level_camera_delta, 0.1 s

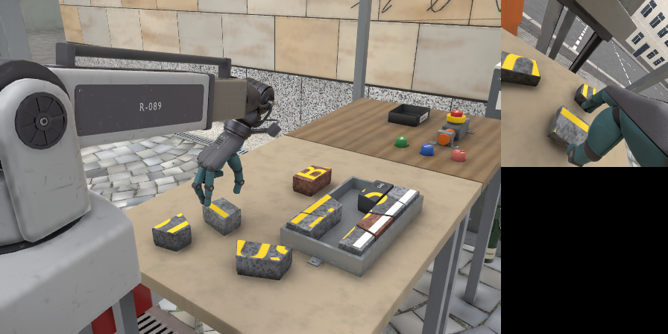R -76 455 876, 0 100 0, -80 1 -60, 68, tips 14 6 122, 23 89 123, 7 89 123, -9 32 79, -18 32 70. Base. Camera 533, -1 41 91, 100 2 0

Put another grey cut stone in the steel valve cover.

R499522499500499500499t501501500i500499500m500500500r500499499l500501501 B500500500
